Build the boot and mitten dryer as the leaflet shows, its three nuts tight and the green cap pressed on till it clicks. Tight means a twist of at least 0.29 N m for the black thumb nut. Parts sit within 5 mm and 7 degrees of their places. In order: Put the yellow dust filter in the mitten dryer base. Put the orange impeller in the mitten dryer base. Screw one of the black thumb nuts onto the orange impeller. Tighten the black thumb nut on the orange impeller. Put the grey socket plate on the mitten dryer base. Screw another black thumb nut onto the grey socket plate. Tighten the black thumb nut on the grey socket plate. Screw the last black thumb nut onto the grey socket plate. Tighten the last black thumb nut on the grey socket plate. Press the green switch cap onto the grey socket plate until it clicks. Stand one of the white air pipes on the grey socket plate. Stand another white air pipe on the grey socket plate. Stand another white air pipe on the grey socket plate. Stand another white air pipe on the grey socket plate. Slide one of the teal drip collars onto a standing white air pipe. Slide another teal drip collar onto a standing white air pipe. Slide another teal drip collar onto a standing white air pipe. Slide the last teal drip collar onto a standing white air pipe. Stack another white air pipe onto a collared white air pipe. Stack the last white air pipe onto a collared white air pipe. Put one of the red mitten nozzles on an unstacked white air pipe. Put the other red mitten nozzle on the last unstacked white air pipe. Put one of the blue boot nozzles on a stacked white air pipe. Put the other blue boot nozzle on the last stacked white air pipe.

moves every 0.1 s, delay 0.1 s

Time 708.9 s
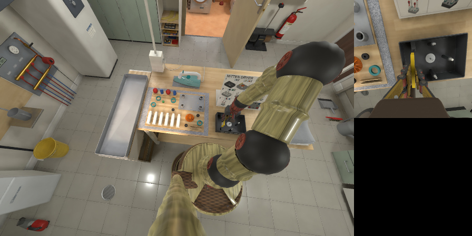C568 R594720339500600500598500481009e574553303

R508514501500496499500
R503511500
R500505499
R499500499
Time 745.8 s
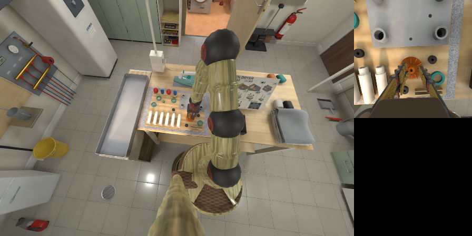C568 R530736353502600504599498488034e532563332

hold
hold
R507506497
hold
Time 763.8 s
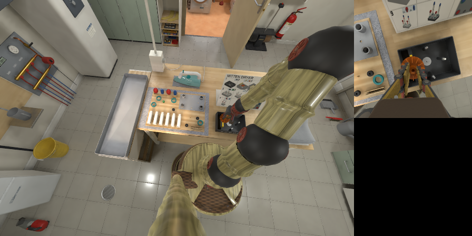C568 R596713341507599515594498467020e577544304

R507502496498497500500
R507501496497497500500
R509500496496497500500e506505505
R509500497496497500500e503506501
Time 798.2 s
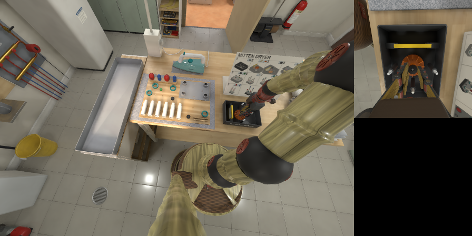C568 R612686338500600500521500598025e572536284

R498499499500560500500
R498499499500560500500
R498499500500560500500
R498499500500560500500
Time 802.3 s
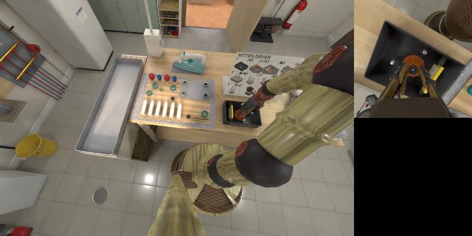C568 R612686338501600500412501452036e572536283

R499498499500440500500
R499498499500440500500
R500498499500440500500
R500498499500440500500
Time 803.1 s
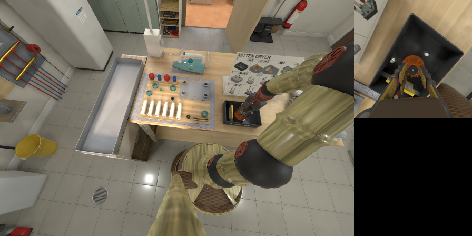C568 R612686338500600500565500424036e572537283

R499499499499440500500
R499499499500439499500
R499498499500440500500
R499498499500440500500
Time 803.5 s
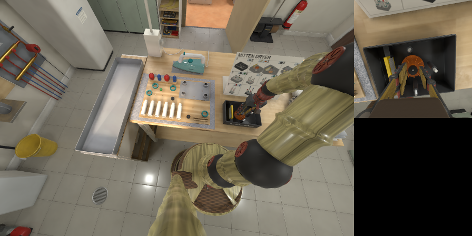C568 R612686338501600500599499487036e572537283

R499498499500440500500
R500499499500440500500
R499498499500440500500
R499498500500440500500
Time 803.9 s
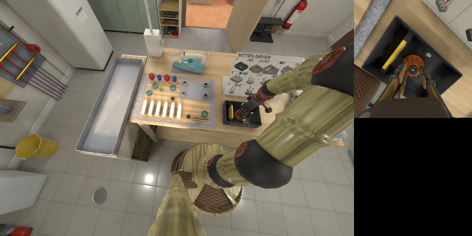C568 R612686338500600500569500572036e572537283

R499498500500440499500
R499499499500440499500
R499499499500440500500
R499498499500440500500
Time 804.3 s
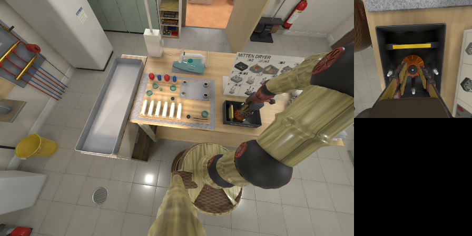C568 R612686338501600500492500600036e572537283

R500498499500440500500
R499498499500452500500
R499499499500474500500
hold
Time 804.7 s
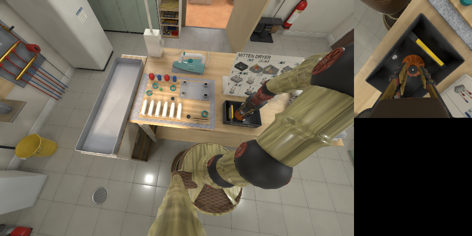C568 R612686338501600500434500575036e572537283

hold
R499498498500501500464
hold
R499498499
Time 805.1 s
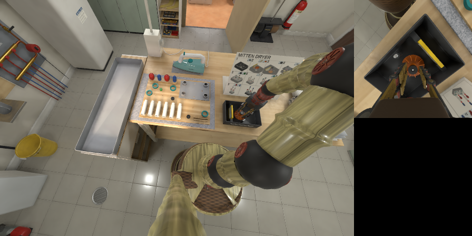C568 R612686338501600500434500575036e572537283

hold
hold
hold
hold
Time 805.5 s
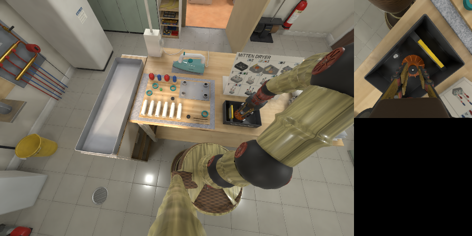C568 R612686338501600500434500575027e572537283

hold
hold
hold
R499498499500512500500
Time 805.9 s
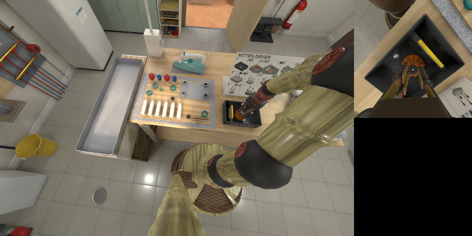C568 R612686338501600500434500575025e571537283

R499498499500534500500
R499499499501553500500
R499499499501560500500
R499499499501560500500
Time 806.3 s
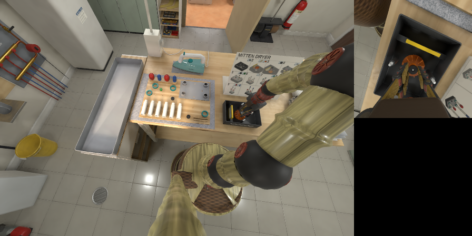C568 R612686338501600500490500599025e572537283

R499499499501560500500
R499499500501560500500
R499499500501560500500
R499499500501560500500
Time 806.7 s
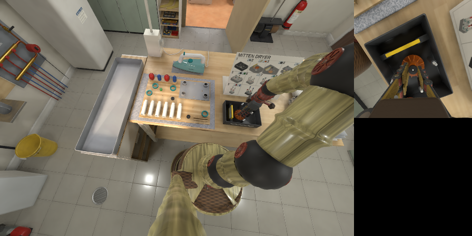C568 R612686338500600500566500575025e572537283

R499499500501560500500
R499499500501560499500
R499499500501560499500
R499499500501561499500
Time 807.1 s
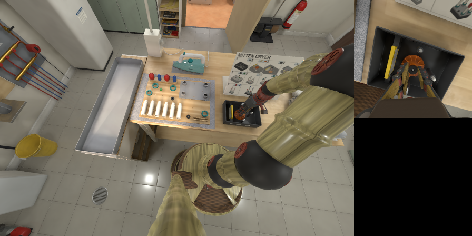C568 R612686338500600500600500501025e572537283

R500499500500561500500
R500499500500560500500
R500499500500560499500
R500499500501560499500
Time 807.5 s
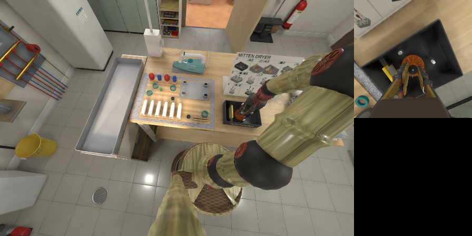C568 R612686338500600500568500426025e572537283

R500499500501560499500
R500499500500560500500
R500499500501560500500
R500499499501560500500
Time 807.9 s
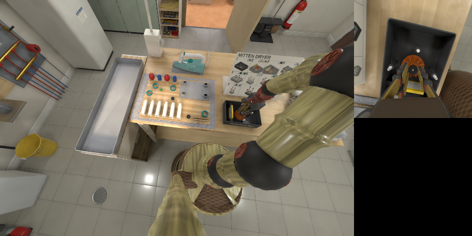C568 R612686338500600500501500400025e572537283

R500499499500560500500
R500499499500561499500
R500499499500561499500
R500499499501560500500
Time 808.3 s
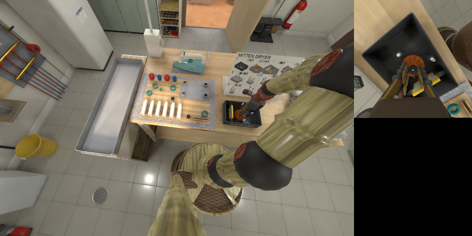C568 R612686338500600500426500432025e572537283

R500499499501560500500
R500499499500560499500
R500499499500560500500
R500499499500548500500
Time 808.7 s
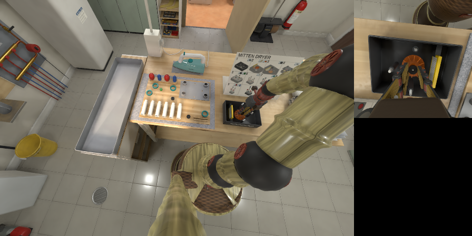C568 R612686338500600500402500519025e572538283

R499499499500526499500
hold
hold
hold
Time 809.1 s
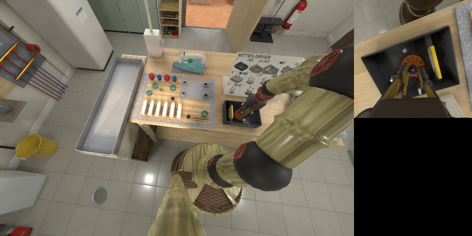C568 R612686338500600500409500541025e571538283

R499499499500500500510
hold
hold
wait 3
R500498499
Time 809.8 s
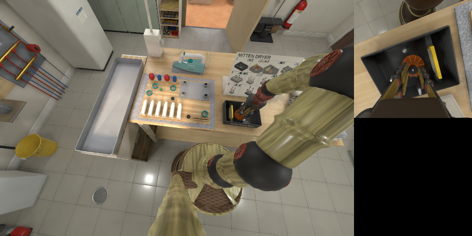C568 R612686338500600500409500541035e571538283

hold
R499498499500487500500
R499498499500465500500
R499498499500447500500
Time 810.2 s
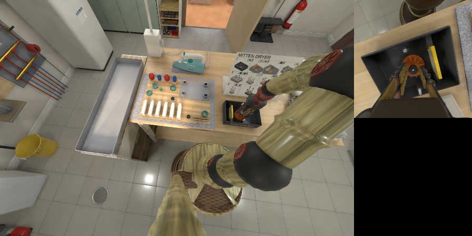C568 R612686338500600500407500536036e571538283

R499498499500441500500
R499499499500440500500
R499499499500440499500
R499498499500440499500
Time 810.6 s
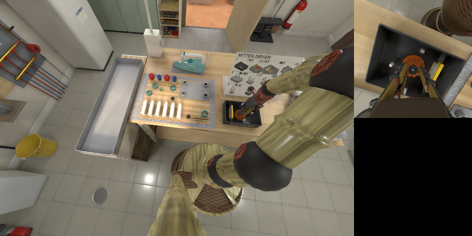C568 R612686338500600500412500452036e571538283

R499498499500440500500
R500498499500440500500
R500499499500440500500
R499498499500440500500
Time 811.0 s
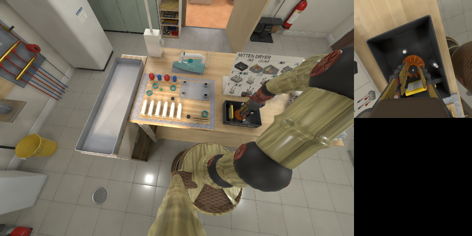C568 R612686338501600501477501403036e571538282

R499498499499440500500
R499498499500440500500
R499499499500440500500
R499499499500440500500
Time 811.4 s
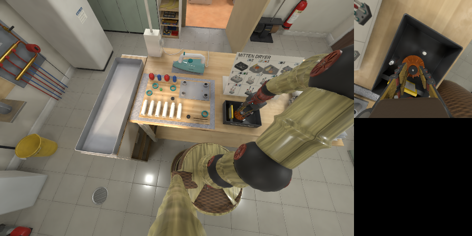C568 R612686338500600500557500418036e571538282

R500498499500440499500
R500498499500440499500
R499498499500440500500
R499499499500439500500
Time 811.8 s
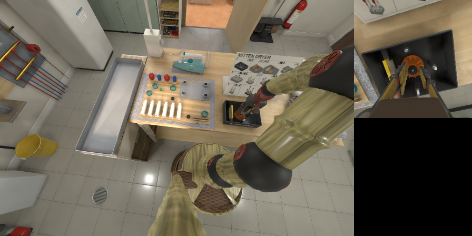C568 R612686338501600500597499476035e571538282

R499499500500440500500
R499498499500440499500
R499498499500440499500
R499498499500440500500
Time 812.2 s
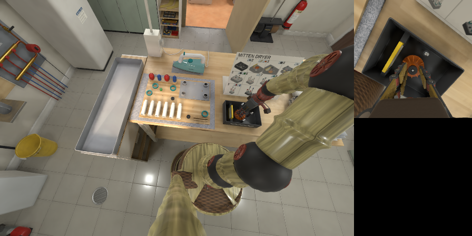C568 R612686338501600500576499565036e571538282

R499499499500440500500
R500499499500440500500
R499498499500440499500
R499498499500440499500
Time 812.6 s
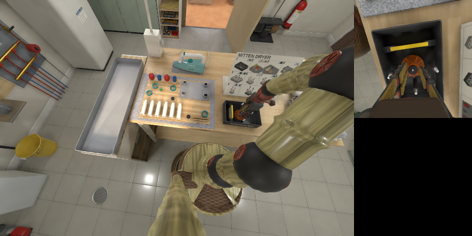C568 R612686338500600500513500599036e571538282

R499498499500440500500
R499499499500452500500
R499499499500474500500
hold
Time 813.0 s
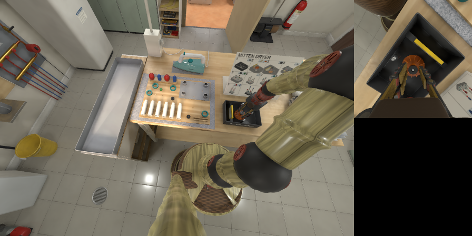C568 R612686338500600500436500576036e571538282

R499498499
R499498499500501500464
hold
hold
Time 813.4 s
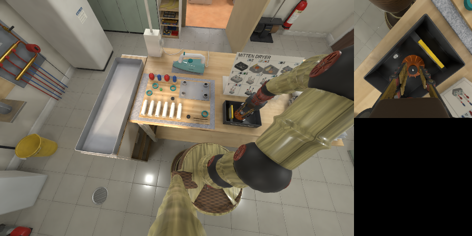C568 R612686338500600500434500575036e571538282

hold
hold
hold
hold
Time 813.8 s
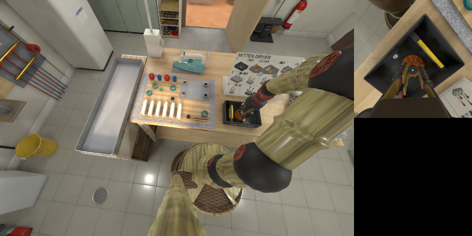C568 R612686338500600500434500575026e571538282

hold
R500499499500511500500
R500499499500532500500
R500499499500549500500
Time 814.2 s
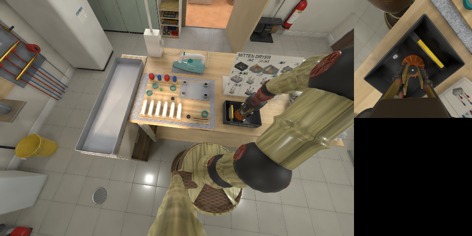C568 R612686338500600500438500578025e571538282

R500499499500555500500
R500500499500556500500
R500500499500556500500
R499500499500556500500
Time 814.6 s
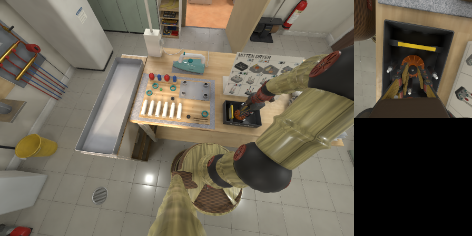C568 R612686338500600500514500599025e571538282

R499500499500556500500
R499501499501556500500
R499501499501556500500
R499501499500556500500
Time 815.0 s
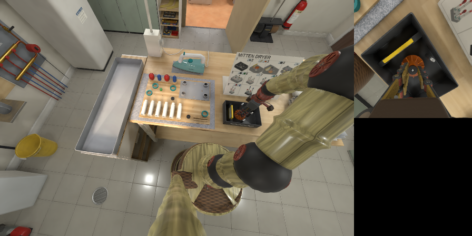C568 R612686338500600500579500561025e571538283

R499501499500556500500
R499502499501556500500
R499502499501556500500
R499502500500556500500
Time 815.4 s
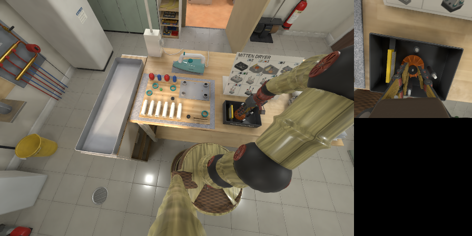C568 R613686338500600500600500497025e571538283

R499502500500556500500
R499503500501556500500
R499503500501556500500
R499503500501556500500
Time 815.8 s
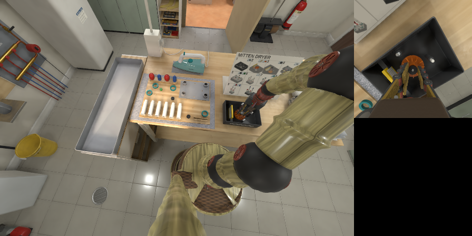C568 R613686338500600500562500422025e572538283

R499504500501556500500
R499504500500546500500
R500503500500525500500
hold
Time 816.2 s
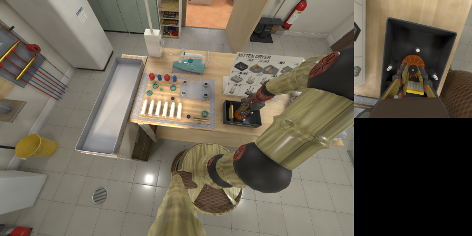C568 R612687339500600500505500400025e572539283

hold
R500501500
R500500500500502500516
R500499500
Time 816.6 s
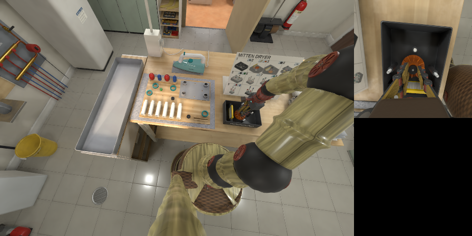C568 R612687338500600500499500400025e572539283

hold
hold
hold
hold
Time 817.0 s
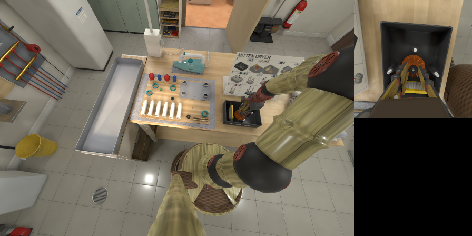C568 R612687338500600500497500400038e571539283

R500498498
hold
hold
hold
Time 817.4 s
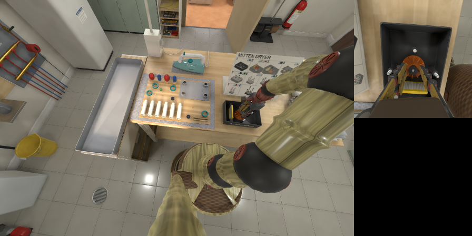C568 R612687338500600500497500400041e571538283

R499488499500500499507e492502492
R498477500e488497486
R493466501501497500500
R487463504500493500500
R479470508500488500500
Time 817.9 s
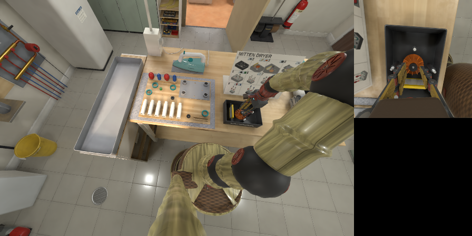C568 R611676339501600501500501400043e565534275

R473479511499484500500
R468487513500482501500
R467491513500481501500
R467495513500480501500
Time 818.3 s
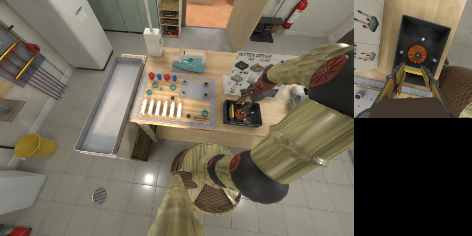C568 R602669343501600500518500402048e561532273

R467498513500480500500
R466499513500480501500
R466499513500480501500
R467499513500480501500
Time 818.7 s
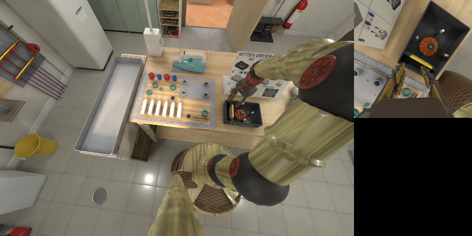C568 R587668349501600500548499412048e556531275

R467500513500480501500
R467499513500480501500
R467499513501480501500
R467499513501480501500
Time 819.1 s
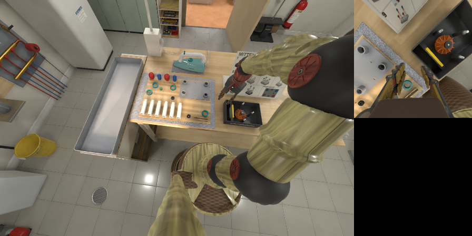C568 R574668355501600499570499429048e552532277

R467499513500481501500
R468499514500481501500
R468499514500480501500
R468500513501480501500
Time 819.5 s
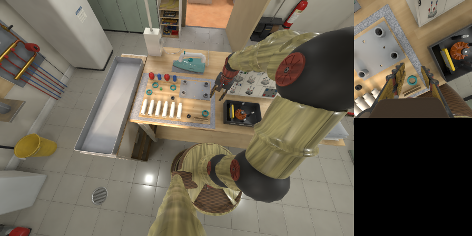C568 R561668361501600500587499450048e549533281

R467499513501480501500
R468499512500481501500
R468499513500481501500
R468499514500480501500
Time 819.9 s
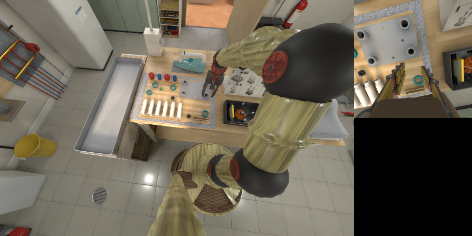C568 R547668366501600500597499476048e545534285

R468500513500480501500
R468500513501480501500
R468500513501481501500
R468500513501481501500
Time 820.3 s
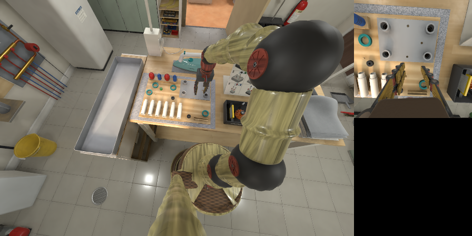C568 R534669372501600500600499504048e541536289

R468502513500480501500
R467504514500480501500
R466506514500482500500
R468509513501486500500
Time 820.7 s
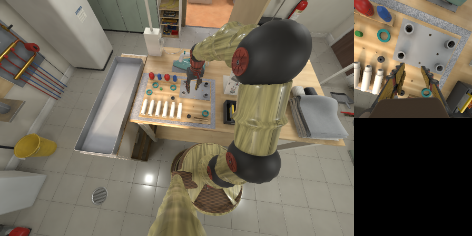C568 R522670377501600500596500528048e537538294

R472513511501490501500
R483516507
R493516502
R499510500
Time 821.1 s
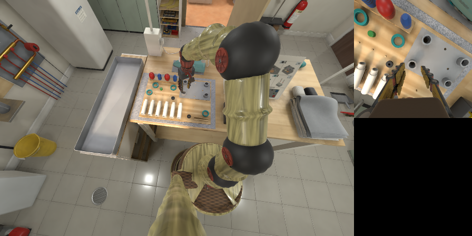C568 R511676382501600500591499542048e531543301

hold
hold
R501498499500500500500
R501498499
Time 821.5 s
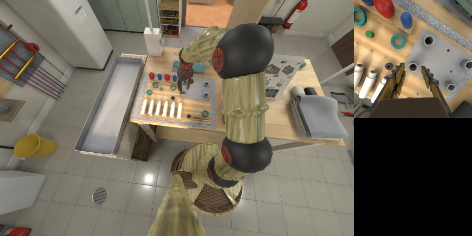C568 R511678382500600500591500542048e531544302

hold
R501502498
R502509497
R502515496
